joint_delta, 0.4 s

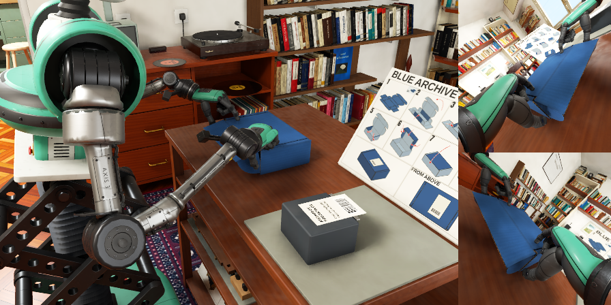R joints -1 27 -5 128 52 -47 -27, 471 -114 796, 38 32 -87, 65 58 49, 45, tips 15 6 124, 15 88 126, 6 44 74, -10 40 66, -21 39 60. L joints 1 26 -2 124 60 -50 -35, 479 127 795, 36 -34 -87, -62 61 -50, 46, tips 15 -6 125, 14 -89 125, 7 -44 74, -10 -40 66, -21 -39 60. Torso joints 182. Base. Camera -4 -962 1298, 37 81 -46, 91 -42 -2

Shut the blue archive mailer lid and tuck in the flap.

R634477440505349247705499t500500500i501496500m500500500r500500500l501500499 L626506436513338286733499t500500500i501503500m500500500r500500500l500500500 B500500500
